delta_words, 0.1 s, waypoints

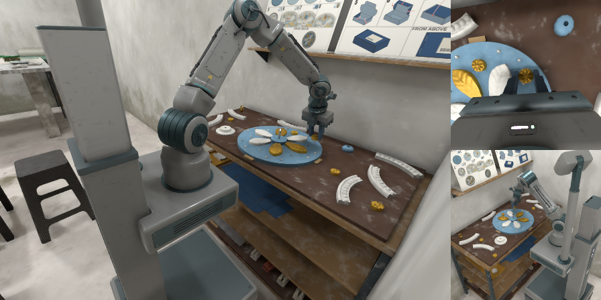R 395 377 823, 24 95 20, 63 0 -78, 31. Base. Camera 458, 1 49 87, 100 -2 0

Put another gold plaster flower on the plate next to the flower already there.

R left 28 down 8 near 10 tipaway 0 close 10 B500500500
